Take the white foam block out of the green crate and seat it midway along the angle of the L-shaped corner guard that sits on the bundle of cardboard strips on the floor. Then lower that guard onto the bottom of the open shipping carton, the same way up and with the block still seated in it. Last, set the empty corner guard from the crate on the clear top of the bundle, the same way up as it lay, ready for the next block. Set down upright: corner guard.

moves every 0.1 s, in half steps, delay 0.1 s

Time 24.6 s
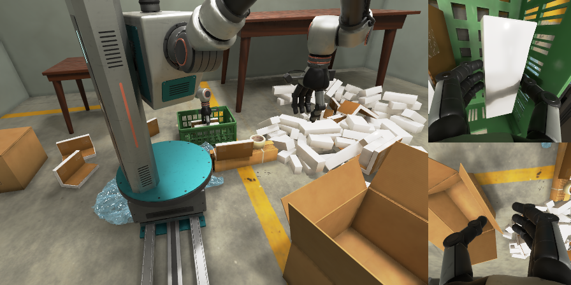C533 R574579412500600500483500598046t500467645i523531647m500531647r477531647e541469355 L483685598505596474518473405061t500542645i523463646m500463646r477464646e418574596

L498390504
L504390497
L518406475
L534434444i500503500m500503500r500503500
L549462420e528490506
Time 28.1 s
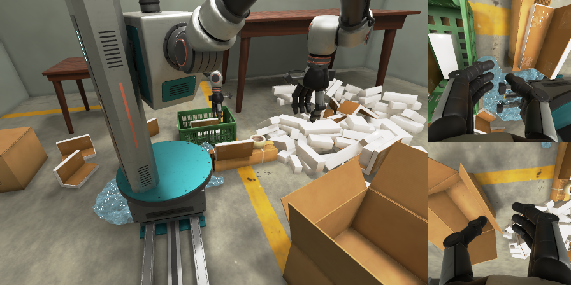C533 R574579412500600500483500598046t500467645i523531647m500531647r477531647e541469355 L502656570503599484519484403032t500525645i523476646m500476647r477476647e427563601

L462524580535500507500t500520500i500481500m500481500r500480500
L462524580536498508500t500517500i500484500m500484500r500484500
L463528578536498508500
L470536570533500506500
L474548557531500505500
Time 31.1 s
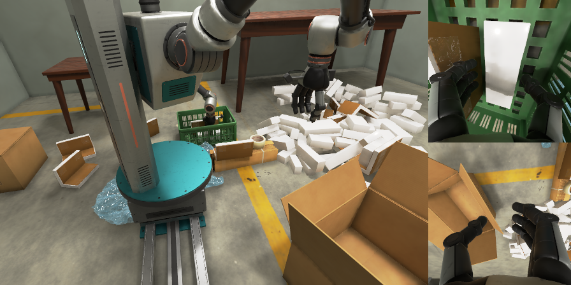C533 R574579412500600500483500598046t500467645i523531647m500531647r477531647e541469355 L487703604495596527518528406080t500550645i523452647m500452647r477452647e437582589

L500530500
L500518500
hold
hold
hold
Lt500493500i500505500m500505500r500505500
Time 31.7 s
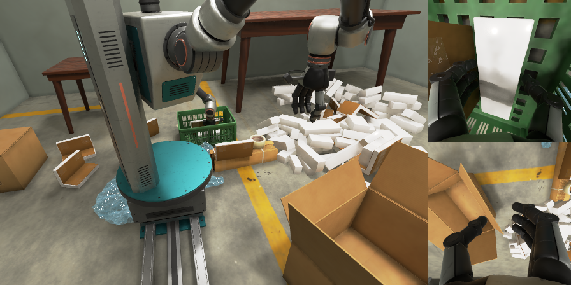C533 R574579412500600500483500598046t500467645i523531647m500531647r477531647e541469355 L487708604495596528518528406080t500550645i523452647m500452647r477452647e440586585

hold
Lt500494500i500505500
Lt500498500i500505500m500505500r500505500
Lt500496500i500505500m500505500r500505500
Lt500496500i500505500m500505500r500505500
Lt500495500i500505500m500505500r500505500
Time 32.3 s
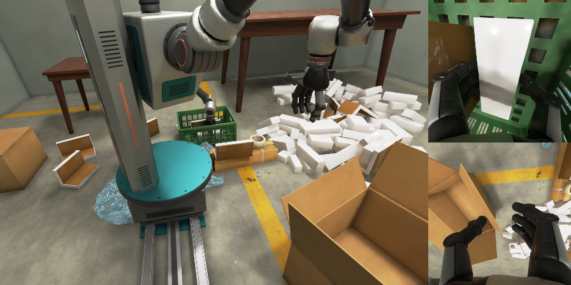C533 R574579412500600500483500598046t500467645i523531647m500531647r477531647e541469355 L487708604495596528518528406067t500544645i523459646m500459647r477459647e440586585

Lt500501500i500505500m500505500r500505500
Lt500498500i500501500m500501500r500501500
Lt500495500i500501500m500501500r500501500
L498490499
L498472499t500494500
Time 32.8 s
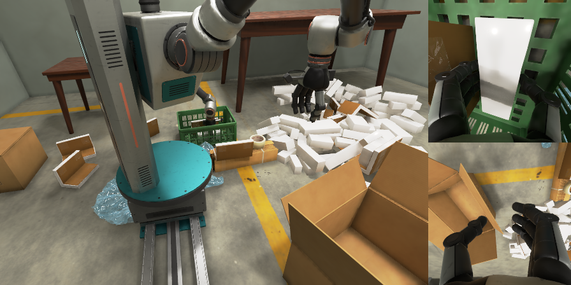C533 R574579412500600500483500598046t500467645i523531647m500531647r477531647e541469355 L487708604495596528518528406063t500542645i523462647m500462647r477462647e440586585

L501454498i500502500m500502500r500502500
L503440495
L501422494t500495499r500503499
L501406494i500503499m500503499e473438542
L502396492
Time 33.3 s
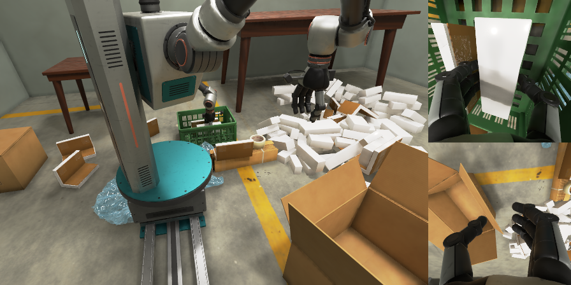C533 R574579412500600500483500598046t500467645i523531647m500531647r477531647e541469355 L487688603496596528518528406061t500540645i523462647m500462647r477462646e432573595

L502392492
L503392490
L506394489
L509410482499488502500
L515438472499468502500
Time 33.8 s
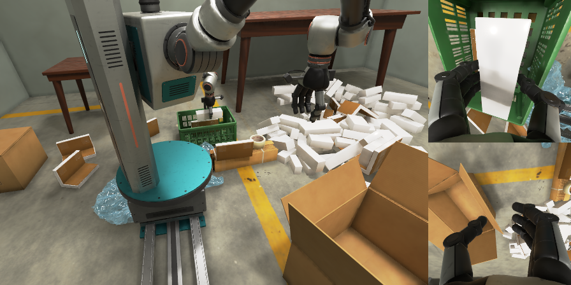C533 R574579412500600500483500598046t500467645i523531647m500531647r477531647e541469355 L488662600496596528519529406059t500540645i523463646m500463646r477463646e425560602

L521464466499450502500
L522482459499440502500
L522490458499438502500
L523496456500438500500
L526496455500436500500
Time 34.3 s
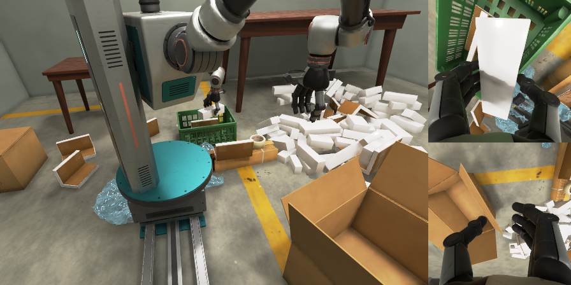C533 R574579412500600500483500598046t500467645i523531647m500531647r477531647e541469355 L493655590482596522562528427059t500539645i523463646m500463646r477463646e432561601

L526496455500436500500
L524496454500438500500
L524496454500438500500t500496500i500502501m500502501r500503501e531516485
L524498454499438502500e528514485
L523498456499438502500i500503500m500503500
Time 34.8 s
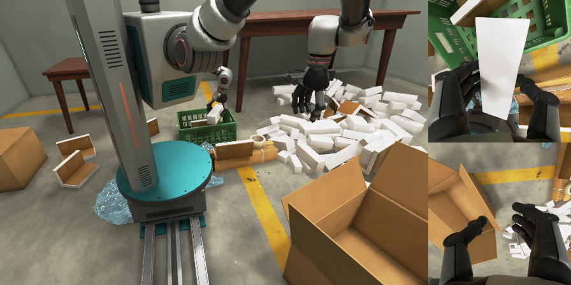C533 R574579412500600500483500598046t500467645i523531647m500531647r477531647e541469355 L500654575473596506594528481058t500539645i523463647m500463647r477464647e443567596

L523498456500436500500t500495500r500503500
L523500456501436498500
L523500456498438499500
L522502455498438499500
L522502455500436500500
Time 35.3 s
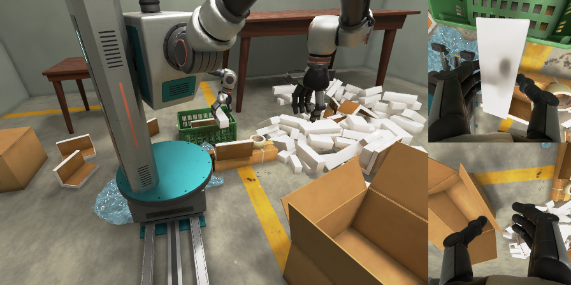C533 R574579412500600500483500598046t500467645i523531647m500531647r477531647e541469355 L507653563474596489588528537057t500538645i523464646m500464647r477464647e446573592

L522502455500436500500
L523502456500438500500
L522504455500438500500
L522504455500436500500
L520506454498436499500
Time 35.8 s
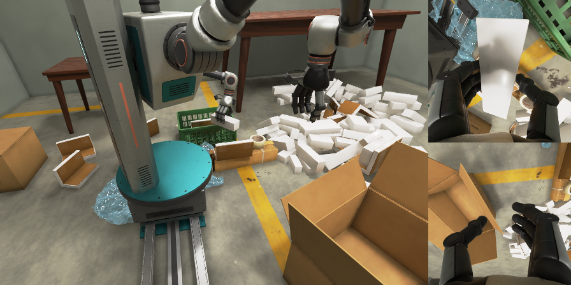C533 R574579412500600500483500598046t500467645i523531647m500531647r477531647e541469355 L513654551483596478556528578056t500538645i523464646m500464647r477464647e446577589

L521504452499438497500
L520504454500438500500
L521504457500438500500
L520504458500442500500
L516502465498452499500
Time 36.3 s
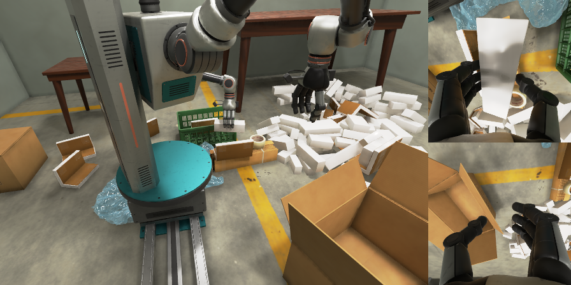C533 R574579412500600500483500598046t500467645i523531647m500531647r477531647e541469355 L519655539499596472503528596056t500538645i523464646m500464647r477465647e444583586

L511502474498466499500t500495499i500503500m500503500r500503499
L506502485500480500500
hold
hold
L500500500
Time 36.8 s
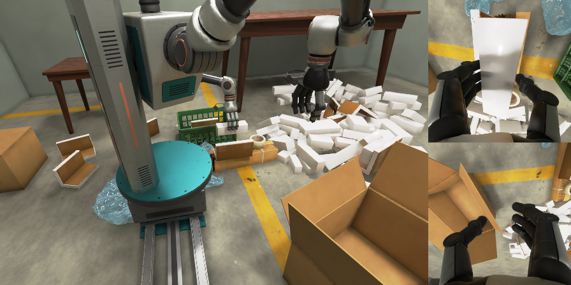C533 R574579412500600500483500598046t500467645i523531647m500531647r477531647e541469355 L521656534505596472481528594055t500537645i523465646m500465647r477465646e443586584

hold
L499508497
L499524497
L497544496
L497562496501500498500
L497570496
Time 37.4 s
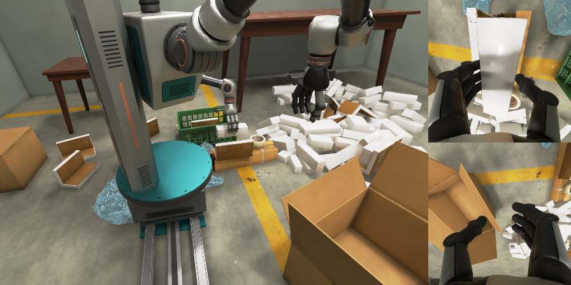C533 R574579412500600500483500598046t500467645i523531647m500531647r477531647e541469355 L521663533505596472482528594054t500537645i523465646m500465647r477465646e443589581

L499572497
L499564497
L501550498
L500538500
L499530502
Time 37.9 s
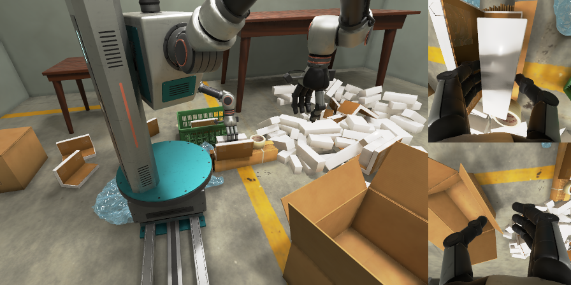C533 R574579412500600500483500598046t500467645i523531647m500531647r477531647e541469355 L521680532505596472482528594054t500537645i523465646m500465647r477466646e444595575

L500520500
hold
L500502500
hold
hold
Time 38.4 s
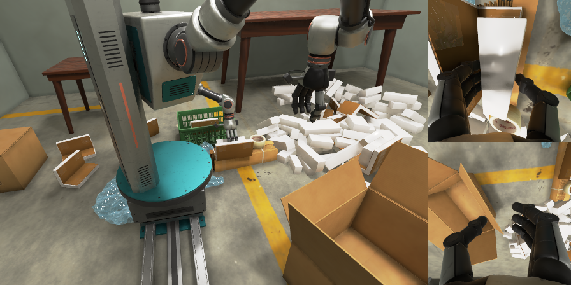C533 R574579412500600500483500598046t500467645i523531647m500531647r477531647e541469355 L521683533506596473482528594055t500538645i523465646m500465647r477465647e445596574

Lt500498500i500501500m500501500r500501500
Lt500501500i500501500m500500501r500500501
Li500499500m500499500r500499500
Lt500502500i500498500m500498500r500498500
Lt500503500i500497500m500497500r500497500
Lt500503500i500497500m500497500r500497500
Lt500508500i500493500m500492500r500493500
Lr500493500
Lt500505500i500495500
hold
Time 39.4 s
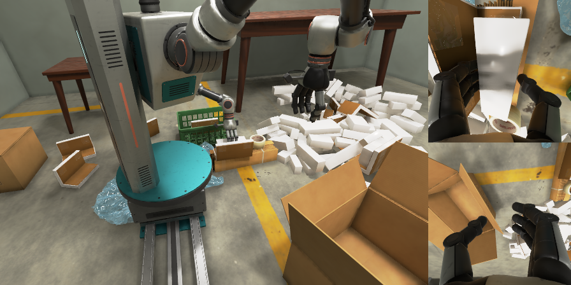C533 R574579412500600500483500598046t500467645i523531647m500531647r477531647e541469355 L521683533505596473482528594068t500544645i523458646m500458647r477459647e445596574

hold
hold
L500492500497502501500
L499480502494502499500
L499476506486500497500
L498482508475500496500
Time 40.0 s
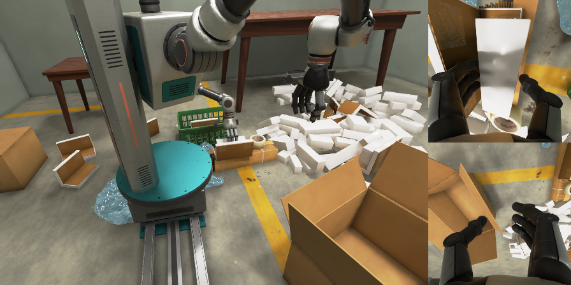C533 R574579412500600500483500598046t500467645i523531647m500531647r477531647e541469355 L521680533506595469483531593072t500546645i523456646m500456647r477456647e443595575

L498490508467500494500
L500492509465500493500
L498492508465500493500
L498492508465498493500
L500494504469498495500
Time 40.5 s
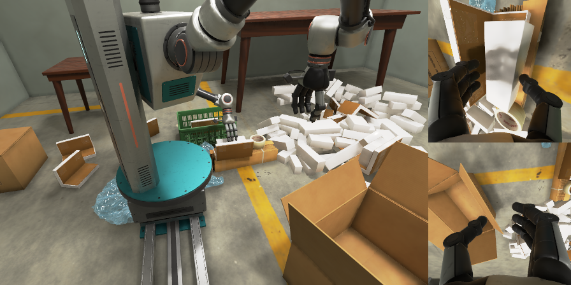C533 R574579412500600500483500598046t500467645i523531647m500531647r477531647e541469355 L520677534510583445485556581072t500546645i523456646m500456647r477456647e438598574

L500496500473500495500
L502498492482500495500
L504500480
L505500473
L505500473
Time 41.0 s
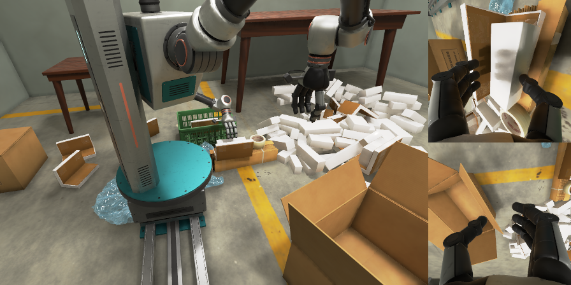C533 R574579412500600500483500598046t500467645i523531647m500531647r477531647e541469355 L521676532513569429487572568072t500546645i523456646m500456647r477456647e437601570

L504500480
hold
hold
hold
L498484508t500494500i500506500m500505500r500505500
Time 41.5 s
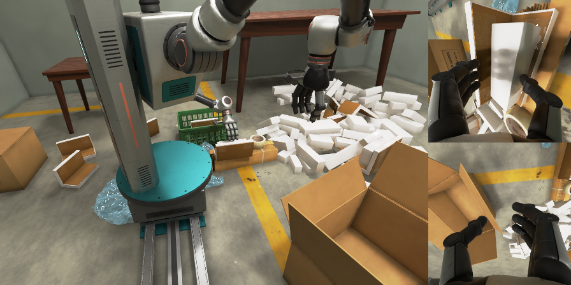C533 R574579412500600500483500598046t500467645i523531647m500531647r477531647e541469355 L521676528513570429487572568072t500546645i523456646m500456647r477456647e437602569

L496464516t500488500i500511500m500511500r500511500
L495446522502500501500t500488500i500512500m500512500r500512500
L497432523504500502500t500498500i500501500m500501500r500501500
L498426517516500504500t500491498i500505499m500504499r500505499
L498428508528500506500t500497500i500503500m500504500r500503500
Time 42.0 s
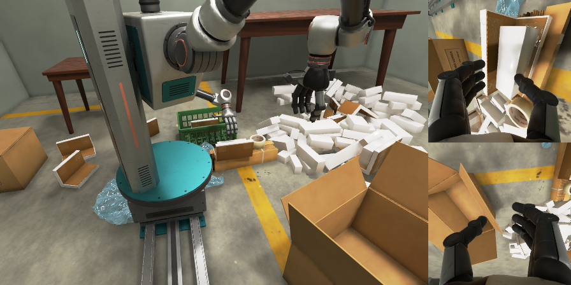C533 R574579412500600500483500598046t500467645i523531647m500531647r477531647e541469355 L521665533513571431487570570053t500536645i523466647m500465647r477466647e434598576

L494432511533502506500t500493499m500505499r500505499
L489436526533502506500t500500501i500501500m500502500r500501500
L476446550534500509500t500496500i500502500m500502500r500502500
L465456570534500509500t500501500i500500501m500501500r500500501
L460462583532502508500t500501500i500500501
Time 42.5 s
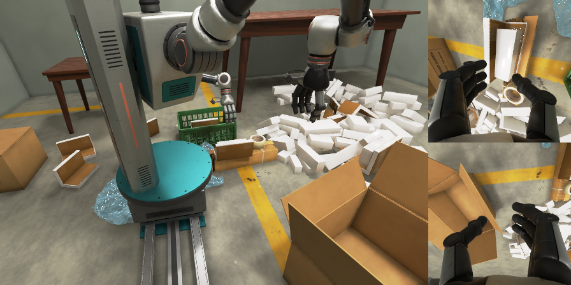C533 R574579412500600500483500598046t500467645i523531647m500531647r477531647e541469355 L517647540509589456483545588045t500532644i523469646m500469646r477469646e433584588

L459468587532502508500
L455478589528500508500
L456486592521500507500i500500499
L455494594516500504500
L455502594510500503500
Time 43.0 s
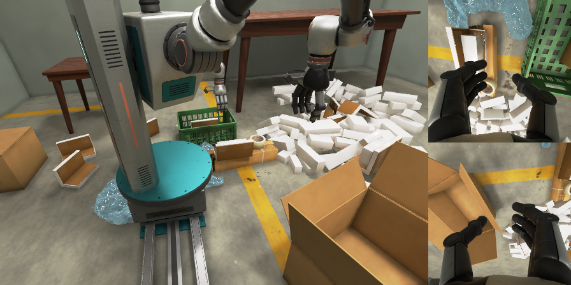C533 R574579412500600500483500598046t500467645i523531647m500531647r477531647e541469355 L504640567503598482481518597045t500532644i523469647m500469646r477468647e421570598

L455506594508500502500
L455508594510500503500
L456508592510500503500
L456508592510500503500
L453508593511498501500
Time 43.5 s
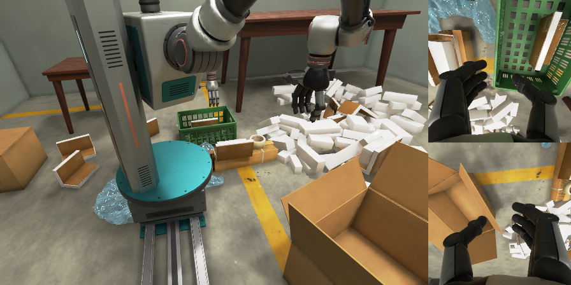C533 R574579412500600500483500598046t500467645i523531647m500531647r477531647e541469355 L493641590502599490481510598045t500532644i523469646m500469646r477468647e412564600

L454508591509498500500
L457508586508500502500
L463506578508500502500
L474504558508500502500
L482504538
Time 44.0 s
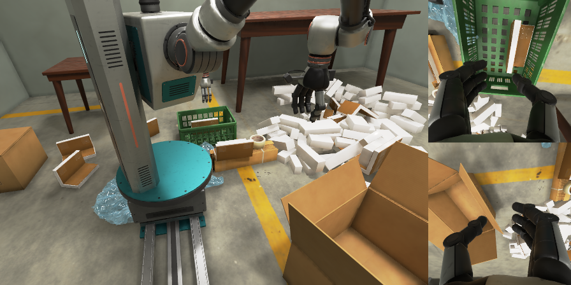C533 R574579412500600500483500598046t500467645i523531647m500531647r477531647e541469355 L481643614500600497480503598045t500532644i523469646m500469646r477469647e404560601

L490502519
hold
hold
hold
hold
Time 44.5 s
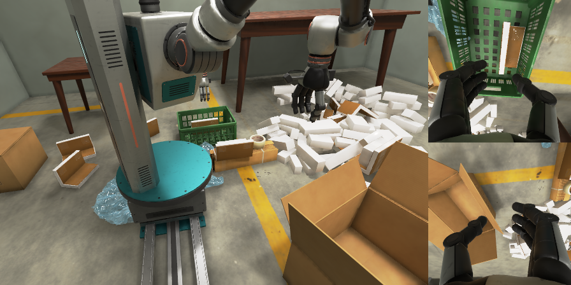C533 R574579412500600500483500598046t500467645i523531647m500531647r477531647e541469355 L479644619500600499480501598045t500532644i523469646m500469646r477469647e402559601

R499500497
R501502494502498501500
R501506489505494503500e495526466
R501508485508492502500e493538453
R498512483510490503500e491546448
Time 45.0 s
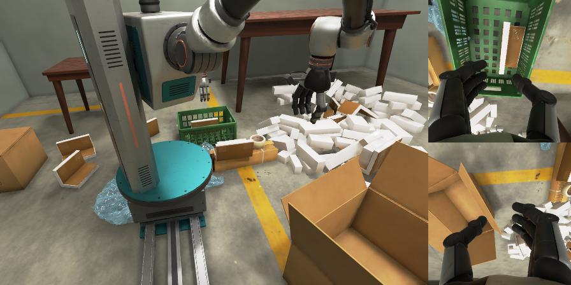C533 R574579410499600503480497598046t500467645i523531647m500531647r477531647e540471352 L479644619500600499480501598045t500532644i523469646m500469646r477469647e402559601

R496518486512488504500e493558444
R494524490513484505500e493572440
R490530497515478506500e497584442
R487536507517474507500e503598447
R486542518519468508500e510610456
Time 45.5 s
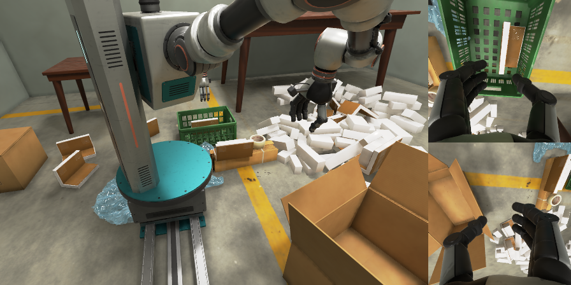C533 R572586408493599515465483592046t500467645i523531647m500531647r477531647e538489336 L479644619500600499480501598045t500532644i523469646m500469646r477469647e402559601

R482546534520462506500e519620469
R478546550520456504500e528628485
R477544565521450502500e538630504
R476542580521444500500e548626525
R473536594520440497500e559622547
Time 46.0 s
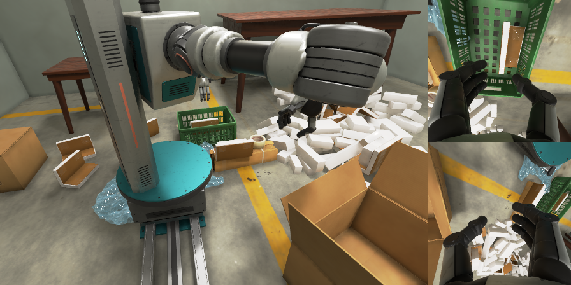C533 R566598421479594529433465565046t500467645i523531647m500531647r477531647e544522329 L479644619500600499480500598045t500532644i523469646m500469646r477469647e403559601

R469526601519436494500e564610568
R468516607516430491500e570590585
R467510609514428487500e574570600
R468500607511428483500e572552613
R469492601509428480500e567534617
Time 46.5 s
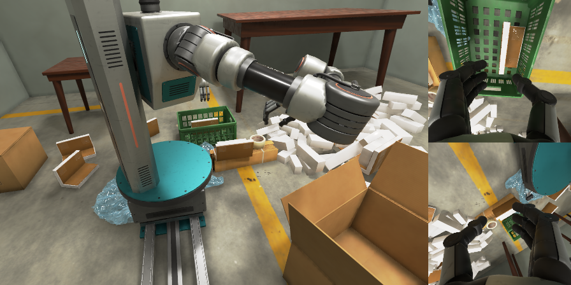C533 R558603449468591525406466505046t500467645i523531647m500531647r477531647e562549349 L479644619499600499480500598045t500532644i523469646m500469646r477469647e403559601

R468488594508430477500e560514622
R470484586504432475500e553498623
R476482575501436473500e544484618
R481480567498442474500e536472612
R482480556497448476500e526468600
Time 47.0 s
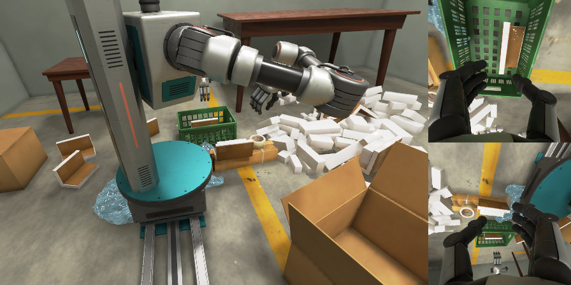C533 R550599473478597510418487444046t500467645i523531647m500531647r477531647e578552383 L479644619499600499480500598045t500532644i523469646m500469646r477469647e403559601

R486480547497456476500e518464591
R491482538496462478500e512466576
R493484530494468481500e507470563
R495488522497476485500e503472549
R497492514498486490500
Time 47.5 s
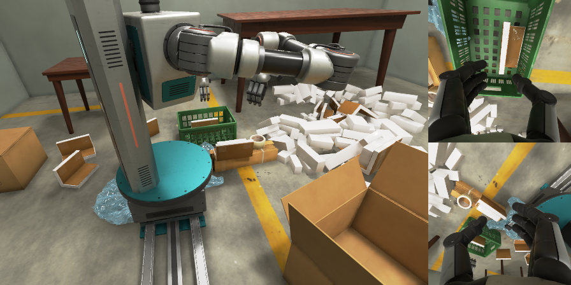C533 R548595484496600501443499418046t500467645i523531647m500531647r477531647e583543406 L479644619499600499480500598045t500532644i523469646m500469646r477469647e403559601

R498494508498492495500
hold
hold
R500504500500500500500
R494514506500494500500
